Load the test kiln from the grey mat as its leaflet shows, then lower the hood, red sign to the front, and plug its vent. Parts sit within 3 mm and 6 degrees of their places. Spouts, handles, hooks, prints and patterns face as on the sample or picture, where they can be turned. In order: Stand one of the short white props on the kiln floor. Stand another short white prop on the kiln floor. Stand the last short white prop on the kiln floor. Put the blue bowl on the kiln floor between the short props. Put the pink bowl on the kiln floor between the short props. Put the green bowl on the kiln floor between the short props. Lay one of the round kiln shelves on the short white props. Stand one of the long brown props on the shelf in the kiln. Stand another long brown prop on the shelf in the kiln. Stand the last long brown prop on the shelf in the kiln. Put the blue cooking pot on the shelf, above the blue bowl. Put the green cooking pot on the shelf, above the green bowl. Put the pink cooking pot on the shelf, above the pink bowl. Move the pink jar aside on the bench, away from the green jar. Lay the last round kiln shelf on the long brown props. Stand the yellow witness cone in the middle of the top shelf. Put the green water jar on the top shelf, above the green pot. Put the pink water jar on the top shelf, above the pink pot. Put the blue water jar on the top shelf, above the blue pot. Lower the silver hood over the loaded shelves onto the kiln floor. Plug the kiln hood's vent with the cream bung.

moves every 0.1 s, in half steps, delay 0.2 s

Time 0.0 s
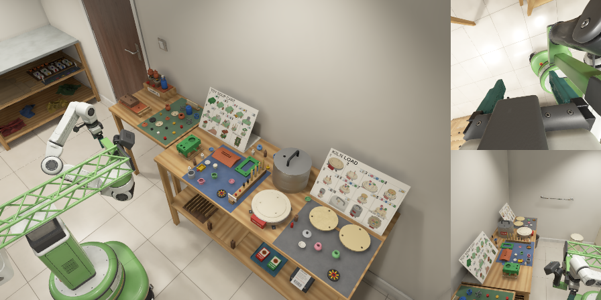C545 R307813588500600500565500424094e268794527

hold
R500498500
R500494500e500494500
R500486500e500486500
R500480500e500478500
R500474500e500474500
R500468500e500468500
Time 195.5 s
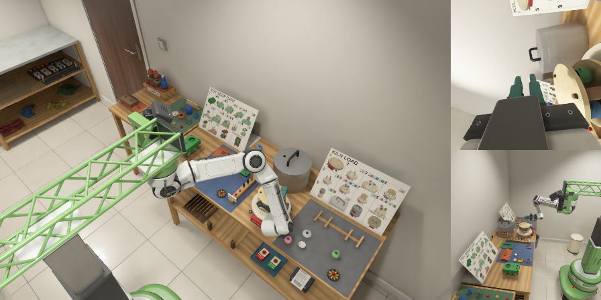C545 R567817501538499593500600501018e526747485

B538487500
B538487500
B538488500
B537488500
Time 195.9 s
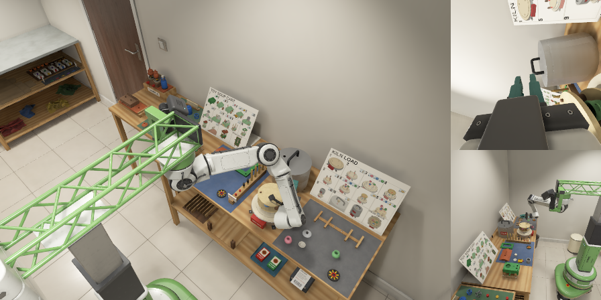C545 R584817510538499593500600501018e542747494

B535488500
B532489500
B530490500
B528491501
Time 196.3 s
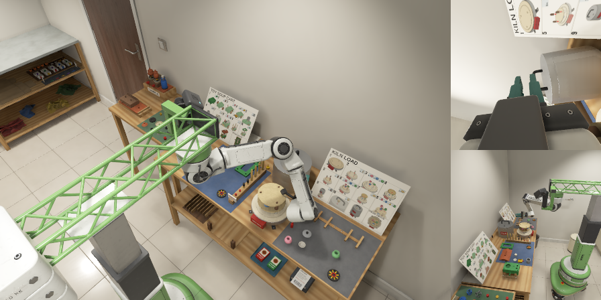C545 R597817518538499593500600501018e556747502

B524492500
B521493500
B517494500
B513496500
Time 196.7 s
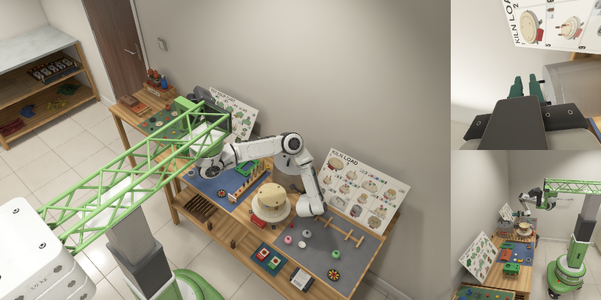C545 R608817524538499593500600501018e566747508

B509497500
B505498500
hold
hold
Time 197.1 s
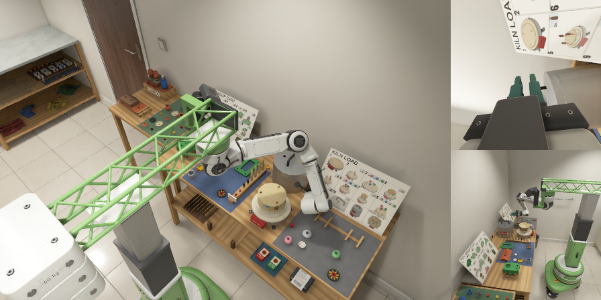C545 R613817527538499593500600501018e570747510

hold
hold
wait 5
R500478500
R500452500
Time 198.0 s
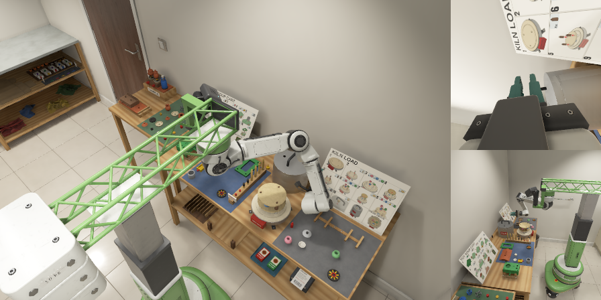C545 R613817527538499593500600501018e570747510

R500422500e494428508
R500402500e490410506
R500392498e484404506
R498398500e480412506
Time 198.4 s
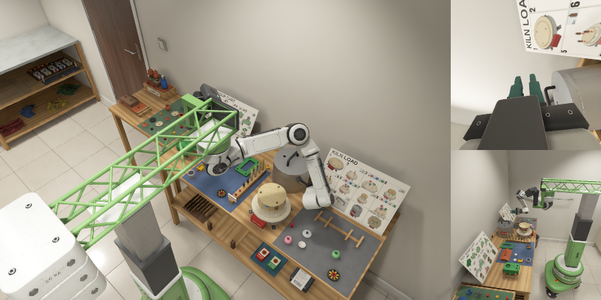C545 R613799527538499593500600501018e569733512

R498418500
R500442500
R500470500
hold
